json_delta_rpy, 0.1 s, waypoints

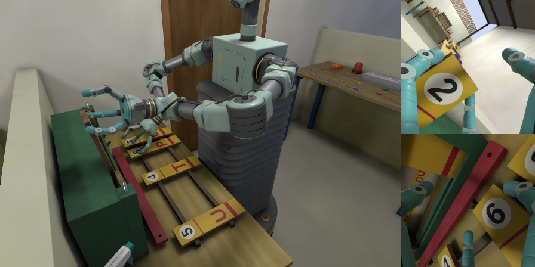R 512 -209 93, 82 -1 -58, -58 0 -82, 103, tips 0 -59 147, 52 30 146, -51 30 147. L 687 132 461, 99 -2 16, -16 0 99, 86, tips 0 59 147, 42 -21 149, -42 -21 149. Base. Camera 729 764 764, -44 -71 -55, -85 53 0

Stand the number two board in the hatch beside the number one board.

{"right": {"position": {"x": 0.7, "y": 0.6, "z": 0.9}, "rotation": {"roll": 0.0, "pitch": -0.4, "yaw": 0.0}, "grip": 0.73, "thumb": {"thumb_x": 0.0, "thumb_y": 0.1, "thumb_z": 0.0}, "index": {"index_x": 0.4, "index_y": -0.2, "index_z": 0.3}, "middle": {"middle_x": 0.2, "middle_y": 0.0, "middle_z": 0.1}}, "left": {"position": {"x": -18.6, "y": -0.3, "z": -20.1}, "rotation": {"roll": 0.0, "pitch": 1.6, "yaw": 0.3}, "grip": 0.50, "thumb": {"thumb_x": 0.0, "thumb_y": 0.5, "thumb_z": 0.0}, "index": {"index_x": -16.9, "index_y": 3.8, "index_z": -2.1}, "middle": {"middle_x": 17.5, "middle_y": 4.5, "middle_z": -2.8}}, "base": {"forward": 0.0, "left": 0.2, "turn_left": 0.0}}
